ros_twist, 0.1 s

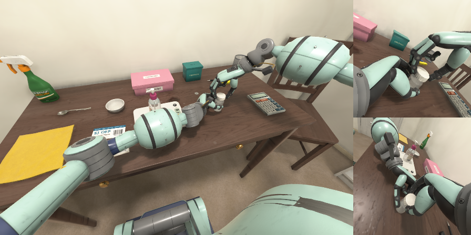R 531 -348 84, -1 0 -100, 44 90 0, 33, tips 15 23 124, 24 70 125, 6 71 125, -10 40 63. L 534 -345 37, 0 -91 -42, -100 -1 0, 33, tips 17 -22 124, 25 -69 126, 6 -70 125, -10 -43 56. Camera 123 -22 447, 66 -20 -72, -28 -96 0

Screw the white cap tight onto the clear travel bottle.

right_twist: {linear: {x: -0.004, y: -0.009, z: -0.011}, angular: {x: -0.01, y: 0.01, z: -1.43}}
right_gripper: {position: 0.018}
right_thumb: {thumb_x: 0.000, thumb_y: 0.030, thumb_z: -0.020}
right_index: {index_x: 0.001, index_y: -0.020, index_z: -0.008}
right_middle: {middle_x: -0.008, middle_y: -0.020, middle_z: -0.010}
right_ring: {ring_x: 0.000, ring_y: 0.000, ring_z: 0.000}
left_twist: {linear: {x: 0.000, y: 0.000, z: 0.000}, angular: {x: 0.00, y: 0.00, z: 0.00}}
left_gripper: {position: 0.018}
left_thumb: {thumb_x: 0.000, thumb_y: 0.000, thumb_z: 0.000}
left_index: {index_x: 0.000, index_y: 0.000, index_z: 0.000}
left_middle: {middle_x: 0.000, middle_y: 0.000, middle_z: 0.000}
left_ring: {ring_x: 0.000, ring_y: 0.000, ring_z: 0.000}
